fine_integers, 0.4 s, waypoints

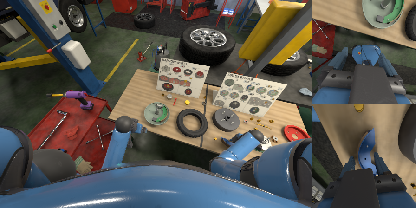R 305 -559 23, 0 1 -100, 96 -27 0, 59. L 334 123 220, 25 -9 -96, -19 -98 4, 94. Base. Camera 99 2 892, 53 2 -85, 3 -100 0
30543,-55931,2292,-24979,-18978,-101,5911,33351,12280,21987,30336,-2827,3940,9400,0,0,0

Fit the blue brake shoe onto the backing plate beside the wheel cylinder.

30611,-55935,2107,-25004,-18992,-88,1911,33348,12309,21980,30334,-2827,3939,9400,1,10,-1
